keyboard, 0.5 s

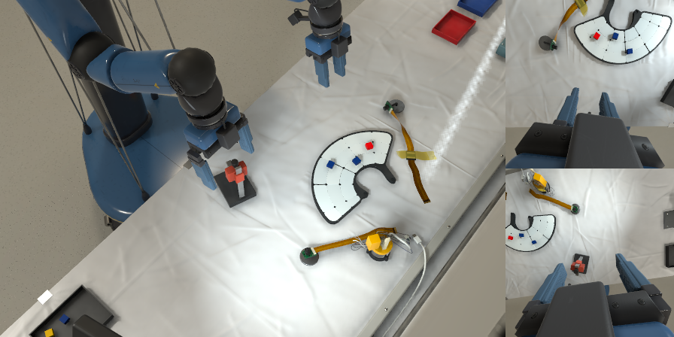R -82 847 539, 18 97 -15, -66 0 -75, 94. L 144 953 845, 14 97 -18, -77 0 -63, 40. Camera 1099, -4 85 53, 100 4 0

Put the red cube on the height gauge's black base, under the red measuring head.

R> r2 k1 l1 L> d40 f8 s47 k14 e11 l9 x1
